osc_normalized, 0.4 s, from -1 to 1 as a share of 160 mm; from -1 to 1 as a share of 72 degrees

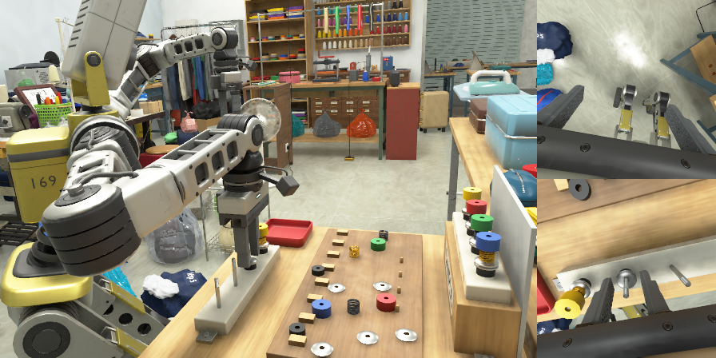R 247 -354 47, 0 0 -100, -65 -76 0, 36. L 404 199 212, 0 0 -100, 0 -100 0, 110. Base. Camera 32 -1014 377, 35 89 -27, 92 -38 -6

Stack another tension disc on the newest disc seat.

[0.128, -0.104, 0.296, 0.000, 0.000, 0.000, 0.34, 0.000, 0.000, 0.000, 0.000, 0.000, 0.000, -1.00, 0.000, 0.000, 0.000]
